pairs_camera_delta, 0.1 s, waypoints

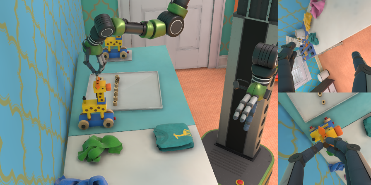R -196 -100 1470, 5 83 56, 93 16 -32, 5, tips 0 -11 145, 12 11 146, -12 11 146. L 354 100 1100, -43 90 -11, 43 31 85, 126, tips 0 75 145, 12 -74 147, -12 -74 147. Base. Camera 1029, -4 -83 -56

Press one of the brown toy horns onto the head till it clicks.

R: position x=-1 y=+4 z=+2 rotation rx=-0.6 ry=+0.6 rz=-0.9 grip=-5 thumb thumb_x=+0 thumb_y=+8 thumb_z=-4 index index_x=+0 index_y=-6 index_z=-3 middle middle_x=+0 middle_y=-7 middle_z=-3 | L: position x=+0 y=+0 z=+1 | base forward=+0 left=+0 turn_left=+0.0
